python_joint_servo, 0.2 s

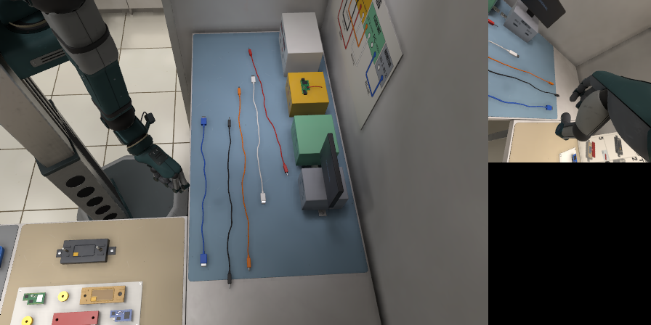R joints 79 59 130 -57 -20, 146 -432 202, -16 -25 -96, 44 -88 15, 16, tips 17 25 106, 17 69 108, 6 43 74. Torso joints 936. Base. Camera 93 -852 1076, 26 39 -88, 84 -54 1
arm.servo_j([1.382, 1.026, 2.272, -0.993, -0.344])
arm.gripper.move(0.016)
arm.move_thumb(0.017, 0.025, 0.106)
arm.move_index(0.017, 0.069, 0.108)
arm.move_middle(0.006, 0.043, 0.074)
torso.move(0.936)
base.move(0.000, 0.000, 0.000)

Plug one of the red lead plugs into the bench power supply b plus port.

arm.servo_j([1.384, 1.026, 2.273, -0.995, -0.345])
arm.move_thumb(0.017, 0.024, 0.107)
arm.move_index(0.017, 0.068, 0.108)
arm.move_middle(0.006, 0.044, 0.075)
base.move(0.049, 0.002, 0.077)
